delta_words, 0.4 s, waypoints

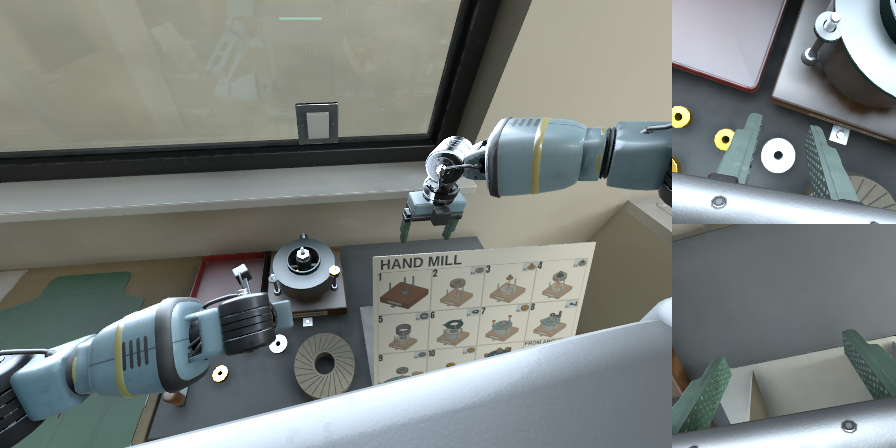R 217 473 434, 1 100 -1, 100 -1 9, 97. L -146 544 260, -10 88 46, 98 1 21, 38. Base. Head -12 45. Camera 1435, 0 71 71, 100 0 0

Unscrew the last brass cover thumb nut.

R right 0 L right 79 up 39 away 56 tipnear 16 cw 39 tipleft 2 B500500500 E500500
